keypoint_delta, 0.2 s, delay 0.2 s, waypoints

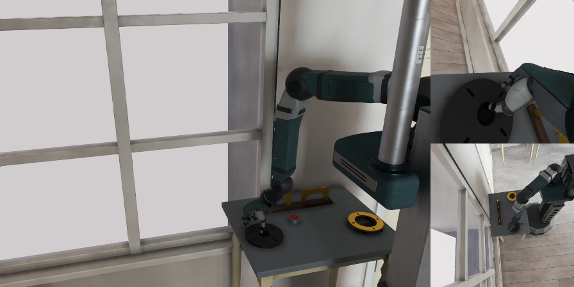R 137 844 1230, 8 100 1, -80 6 60, 29, tips 17 17 124, 14 76 125, 6 45 63. Camera 863, 0 38 93, 100 1 0

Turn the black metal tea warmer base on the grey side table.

R488504469502497553520495520t497515497i503483497m500500501
